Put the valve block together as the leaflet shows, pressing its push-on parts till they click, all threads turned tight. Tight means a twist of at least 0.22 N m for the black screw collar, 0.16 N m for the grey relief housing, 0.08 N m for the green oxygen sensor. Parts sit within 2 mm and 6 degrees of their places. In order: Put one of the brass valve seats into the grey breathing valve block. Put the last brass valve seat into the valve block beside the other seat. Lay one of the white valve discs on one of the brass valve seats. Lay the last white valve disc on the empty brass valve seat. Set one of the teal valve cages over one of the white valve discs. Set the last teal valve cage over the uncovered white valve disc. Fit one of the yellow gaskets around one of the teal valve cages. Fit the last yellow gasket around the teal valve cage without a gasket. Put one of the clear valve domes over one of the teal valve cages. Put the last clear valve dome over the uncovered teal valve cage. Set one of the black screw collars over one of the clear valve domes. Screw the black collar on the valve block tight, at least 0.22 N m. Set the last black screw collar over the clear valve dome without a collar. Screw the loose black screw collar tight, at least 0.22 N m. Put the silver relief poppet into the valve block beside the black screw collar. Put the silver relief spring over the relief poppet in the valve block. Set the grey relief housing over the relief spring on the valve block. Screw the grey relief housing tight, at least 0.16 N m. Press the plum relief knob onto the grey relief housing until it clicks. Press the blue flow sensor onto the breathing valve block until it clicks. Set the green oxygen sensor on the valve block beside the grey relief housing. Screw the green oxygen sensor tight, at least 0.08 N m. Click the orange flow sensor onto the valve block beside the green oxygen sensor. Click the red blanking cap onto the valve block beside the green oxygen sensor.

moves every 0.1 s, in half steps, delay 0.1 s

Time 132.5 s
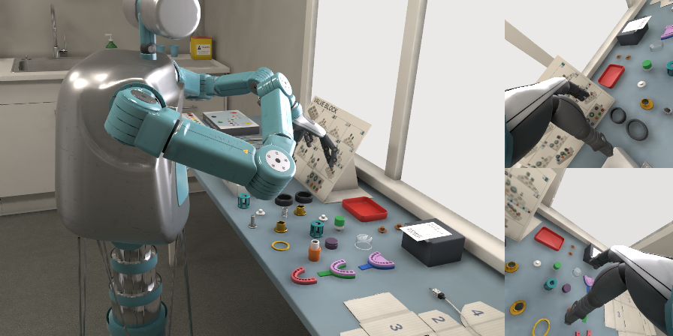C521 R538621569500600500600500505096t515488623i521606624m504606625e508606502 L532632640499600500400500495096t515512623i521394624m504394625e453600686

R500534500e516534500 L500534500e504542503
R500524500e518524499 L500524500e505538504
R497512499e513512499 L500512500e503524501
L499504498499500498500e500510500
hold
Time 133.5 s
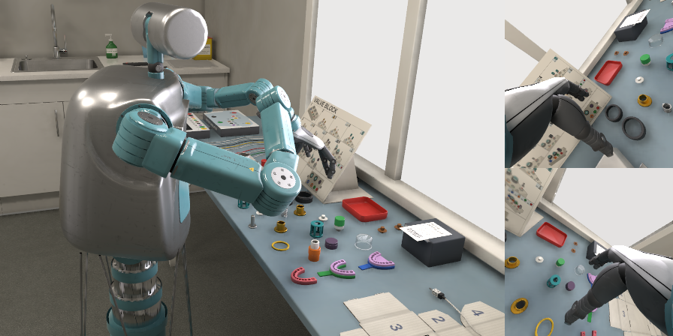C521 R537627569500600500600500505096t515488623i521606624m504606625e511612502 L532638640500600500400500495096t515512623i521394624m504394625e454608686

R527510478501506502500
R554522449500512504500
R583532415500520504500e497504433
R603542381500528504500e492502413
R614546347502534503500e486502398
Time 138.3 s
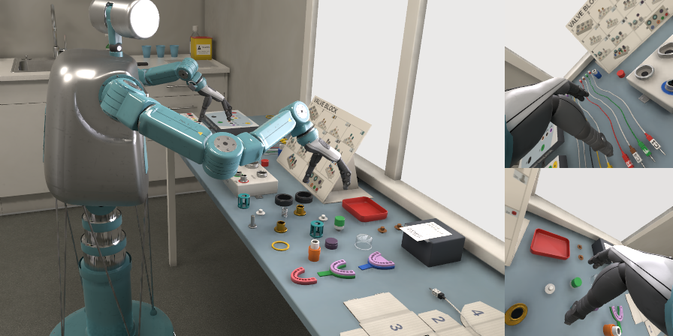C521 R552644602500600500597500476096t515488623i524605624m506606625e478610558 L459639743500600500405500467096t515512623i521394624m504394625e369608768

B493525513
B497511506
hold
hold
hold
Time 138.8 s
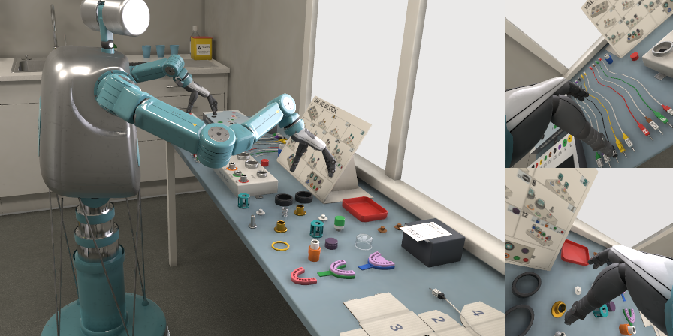C521 R548644615500600500598500480096t515488623i524605624m506606625e476610566 L450638753500600500407500464096t515512623i521394624m504394625e362608773

hold
hold
hold
R491520496t500501500i500496501m500498500
R480540493t500507501i500490501m500493500
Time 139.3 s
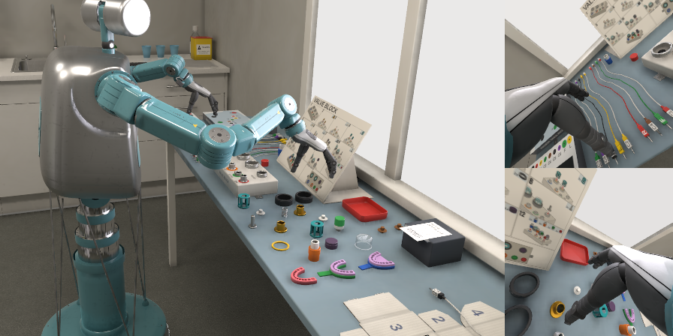C521 R547644615500600500598500480096t515488623i524605624m506606625e475610565 L450639753500600500407500464096t515512623i521394624m504394625e362608773

R472556491t500512501i500486501m500488500
R469560490t500515501i500488500m500488500
R472554491t500513500i500489500m500488500
R480540493t500512500i500489500m500488500
R489520497t500513500i500489500m500488500
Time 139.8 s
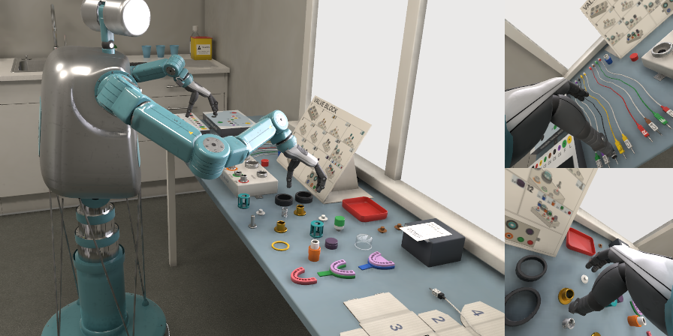C521 R540658613500600500598500480069t515505624i524587626m506590625e470616560 L450639753500600500407500464096t515512623i521394624m504394625e362608773

Rt500513500i500489500m501488500
R500500500t500511500i500495500m501488500
Rt500503500i500494500m500495500
Rt500502500m500495500
Rt500501500
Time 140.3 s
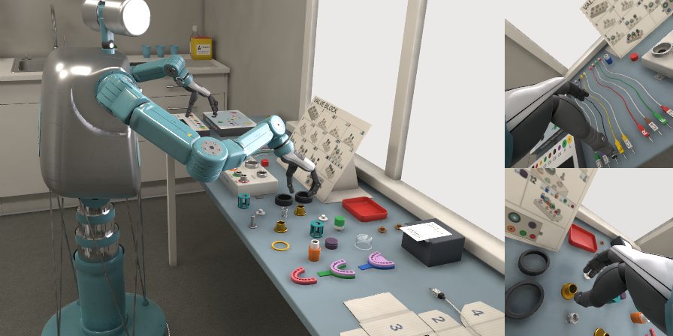C521 R540660613500600500598500480041t515519624i524574626m507575625e470617560 L450639753500600500407500464096t515512623i521394624m504394625e362608773

Rt501514497i499493498m500492498
Rt500501500i500499500m500499500
Rt500499500i500501500
Rt499495501
hold
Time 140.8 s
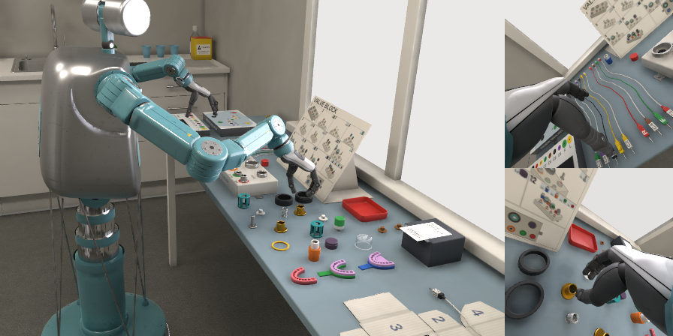C521 R540660613500600500598500480034t515522624i524571625m507572625e470617560 L450639753500600500407500464096t515512623i521394624m504394625e362608773

R500512500
R502532499
R501546497
R501550497
R500544500
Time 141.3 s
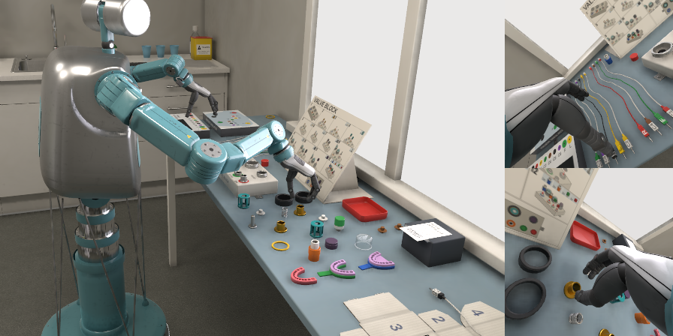C521 R540666612500600500598500480036t515521624i524572625m507572625e468620560 L450639753500600500407500464096t515512623i521394624m504394625e362608773

R500534500
R500518500
R499508498
hold
hold
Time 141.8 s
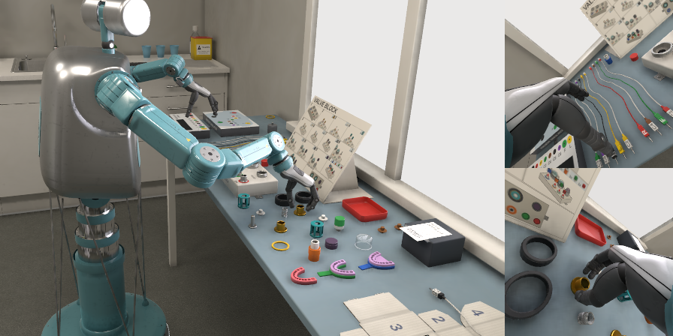C521 R540672612500600500598500480036t515521624i524572625m507572625e468622561 L450639753500600500407500464096t515512623i521394624m504394625e362608773

hold
Rt500505500i500495500m500495500
hold
Rt500505500i500495500m500495500
Rt500504500i500495500m500495500
Rt500504500i500495500m500495500
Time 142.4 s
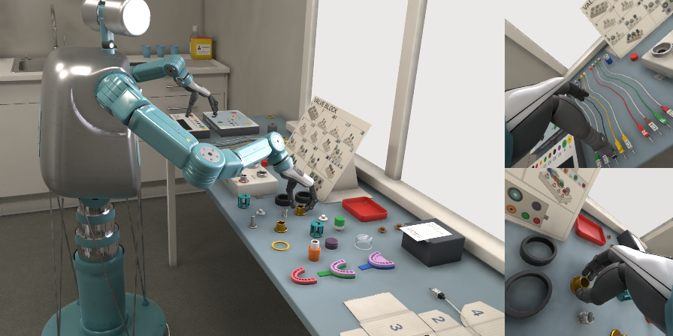C521 R540672612500600500598500480025t515527624i524566625m507566625e468622561 L450639753500600500407500464096t515512623i521394624m504394625e362608773

Rt500504500i500495500m500495500
Rt500501500i500495500m500495500
Rt500502499i500499499m500498499
Rt501508498i499498499m500497498
Rt501514496i499496498m499496497
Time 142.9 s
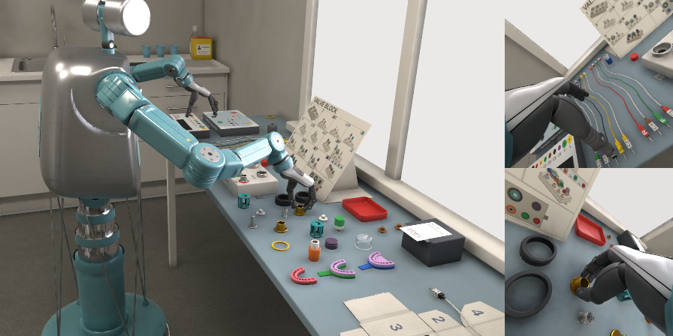C521 R540672612500600500598500480020t515528624i524563625m507563625e468622561 L450639753500600500407500464096t515512623i521394624m504394625e362608773

Rm499495498
Ri499494499m500494498
Ri499494498m500494498
hold
hold
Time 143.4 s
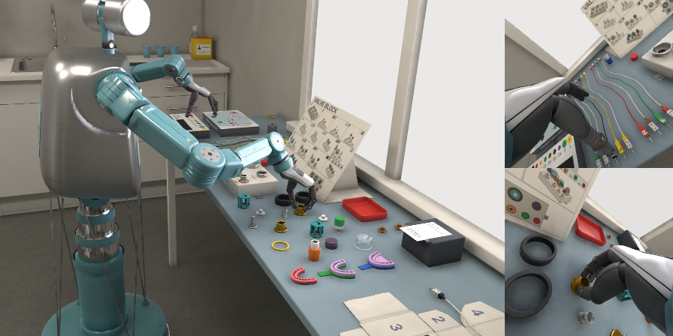C521 R540672612500600500598500480018t515530624i524563625m506562625e468622561 L450639753500600500407500464096t515512623i521394624m504394625e362608773

R501486502
R501470502e509484495
R500450500e512476493
R498432501
R493416516500496500500
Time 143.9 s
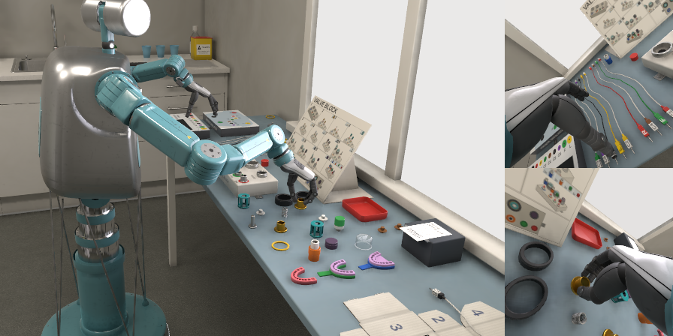C521 R540663613500600500598500480018t515530624i524563625m506562625e469618560 L450638753500600500407500464096t515512623i521394624m504394625e362608773

R483408535500492500500
R469428563498488501500
R457458586498486501500
R448484600501484502500e518504552
R448496603501484502500
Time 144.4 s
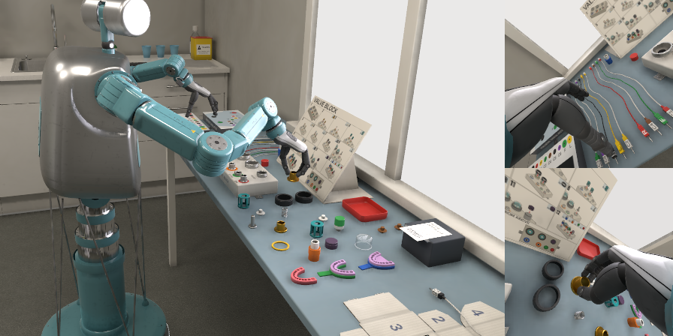C521 R531648630500600500599500490018t515530624i524563625m506562625e474615568 L450639753500600500407500464096t515512623i521394624m504394625e362608773

R448500603500484500500
R448500603500484500500
R446500604500484500500
R448500603500484500500e504504573
R448502603500482500500e501500575
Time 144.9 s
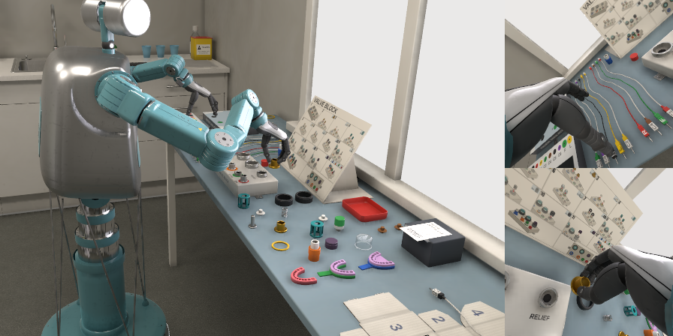C521 R517648657500600500600500505018t515530624i524563625m506562625e476618586 L450638753500600500407500464096t515512623i521394624m504394625e362608773

R447500601500482500500e497500577
R447500601501484502500e492502580
R448500603501484502500e489498582
R448502603502484499500e485494584
R447502601502484499500e481492581
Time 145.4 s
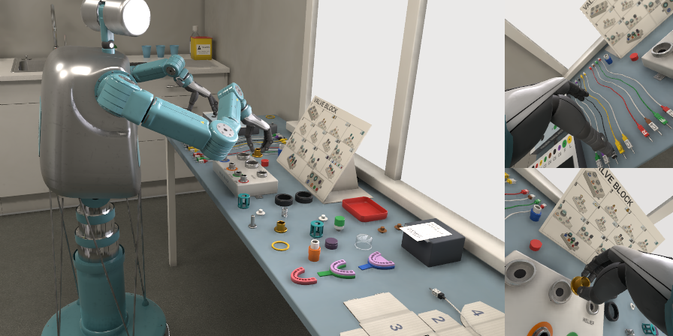C521 R504649683500600500598500519018t515530624i524563625m506562625e474617607 L450639753500600500407500464096t515512623i521394624m504394625e362608773

R451502596502484499500
R457506586500486500500
R469516559500490500500
R482522533502492499500
R493516513
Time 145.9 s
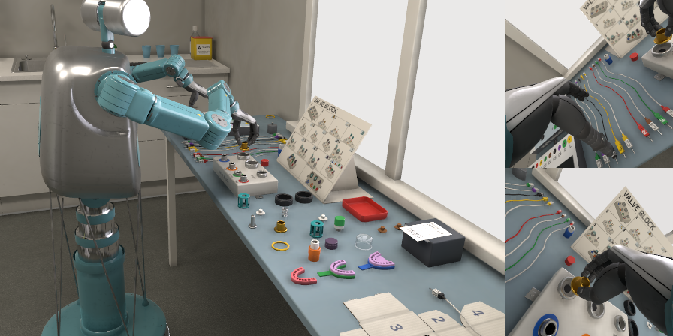C521 R494652702500600500595500530018t515530624i524563625m506562625e469616622 L450639753500600500407500464096t515512623i521394624m504394625e362608773

hold
R500500500
hold
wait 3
R499502498
R501508497
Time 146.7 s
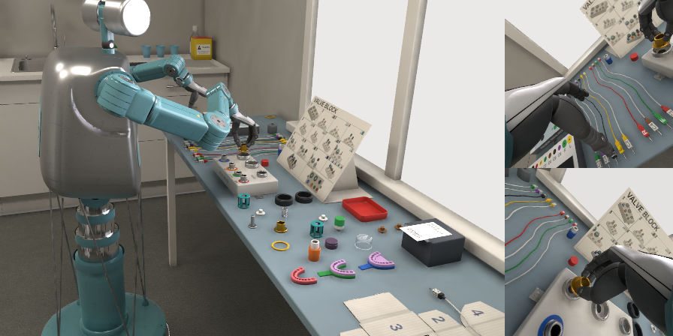C521 R494653702500600500595500531018t515530624i524563625m506562625e468617622 L450639753500600500407500464096t515512623i521394624m504394625e362608773

R502516499
R500522500
R498524501
R500524500
R500520500
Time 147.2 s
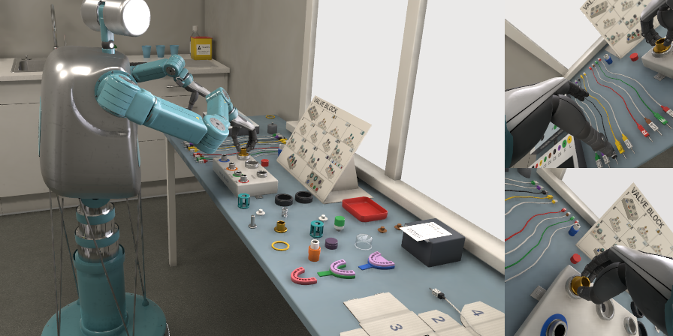C521 R494658702500600500595500531018t515530624i524563625m506562625e467619622 L450639753500600500407500464096t515512623i521394624m504394625e362608773

R500512500
R500506500
hold
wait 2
R500498500498500501500t500506499i500497499m500497499
Rt500499500i500499500m500499500
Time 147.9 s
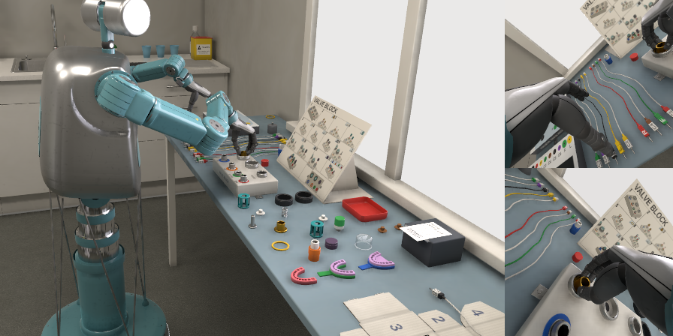C521 R494660702500600500595500531018t515530624i524563625m506562625e467620622 L450639753500600500407500464096t515512623i521394624m504394625e362608773

Ri500501500m500501500
R500494500t500498500i500502500m500502500
R500484500t500498500i500503500m500502500
R499470498t500498500i500503500m500503500
R503456489t500494500i500506500m500508500e516480491
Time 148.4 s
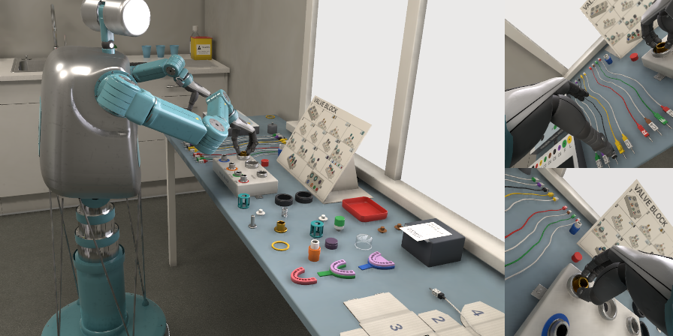C521 R494657702500600499595500531023t515527624i524565625m506565625e467619622 L450639753500600500407500464096t515512623i521394624m504394625e362608773

R508446473i500506500
R515456441
R523476409
R526496391
R527506389e519512391
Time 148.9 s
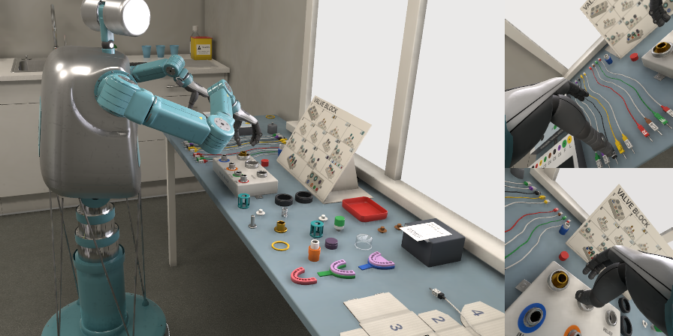C521 R497648688500600500595500531035t515522624i524572625m506572625e474618606 L450639753500600500407500464096t515512623i521394624m504394625e362608773

R527510389e514508389
R527508389e505504390
R527510389e496502390
R528508390e489496391
R527510389e484492390
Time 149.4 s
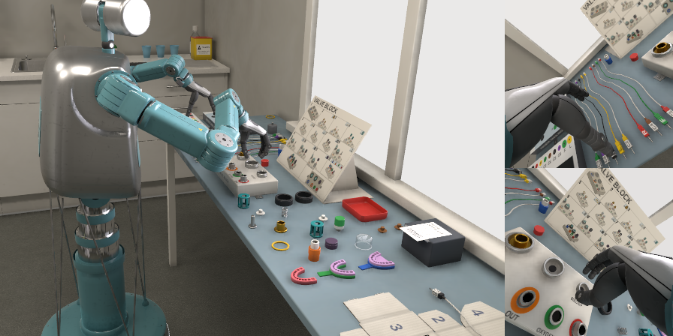C521 R504650659500600500595500531036t515522624i524572625m506572625e474619577 L450638753500600500407500464096t515512623i521394624m504394625e362608773

R527508389e476486392
R530508389e471478395
R528508390
R527510389
R527508389
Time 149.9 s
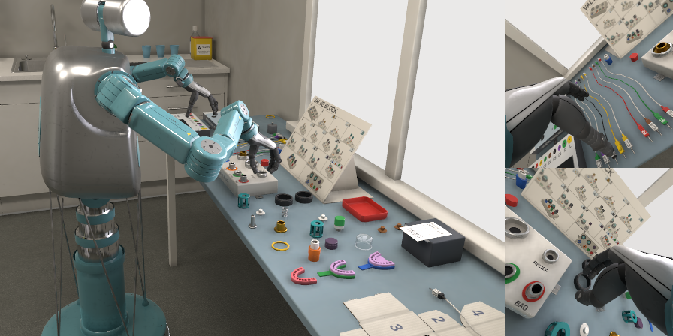C521 R511652630500600500595500531036t515522624i524572625m506572625e466614550 L450639753500600500407500464096t515512623i521394624m504394625e362608773

R527508389
R528508390
R528510390
R528510390
R525512397
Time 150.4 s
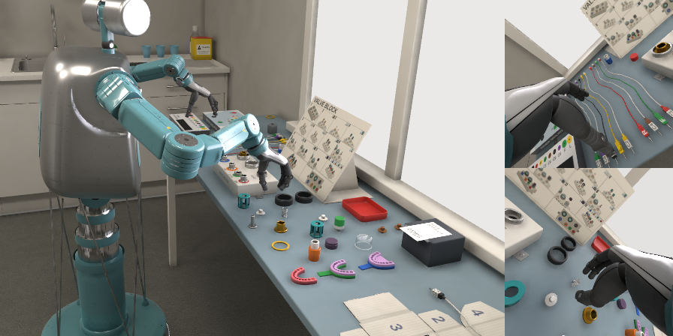C521 R518655601500600499595500531036t515522624i524572625m506572625e453602531 L450639753500600500407500464096t515512623i521394624m504394625e362608773

R523514409
R515520437
R509524463
R503518485
hold
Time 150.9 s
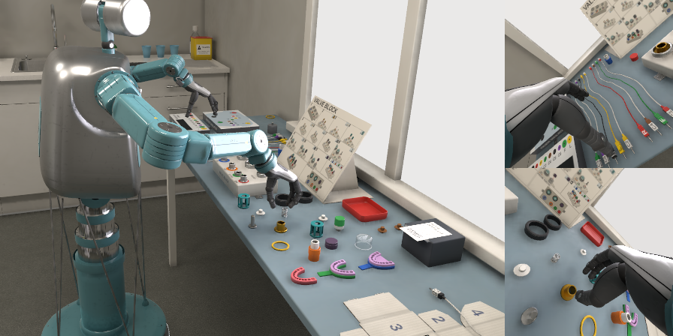C521 R523659583500600500595500531036t515522624i524572625m506572625e448596526 L450639753500600500407500464096t515512623i521394624m504394625e362608773

hold
hold
hold
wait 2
R501522502
R501544502503500501500
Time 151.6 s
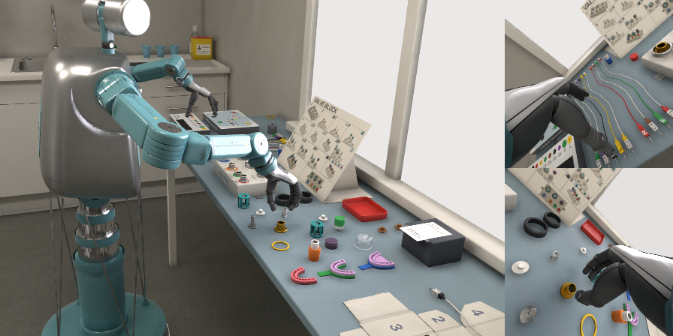C521 R523661583500600499595500531036t515522624i524572625m506572625e448597526 L450638753500600500407500464096t515512623i521394624m504394625e362608773

R501554502
R501548502
R500538500
R500526500
R500514500
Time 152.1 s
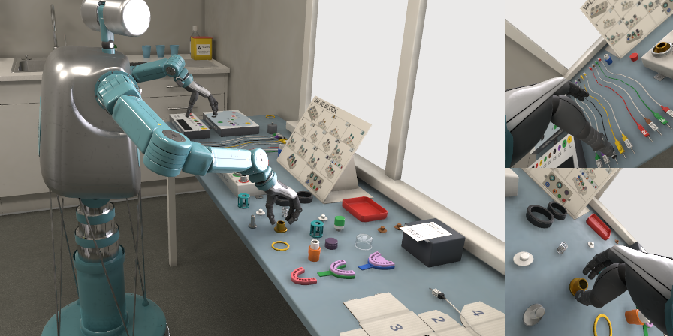C521 R523672584499600501595500531036t515522624i524572625m506572625e449602528 L450639753500600500407500464096t515512623i521394624m504394625e362608773

hold
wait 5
R502498499
hold
hold
hold
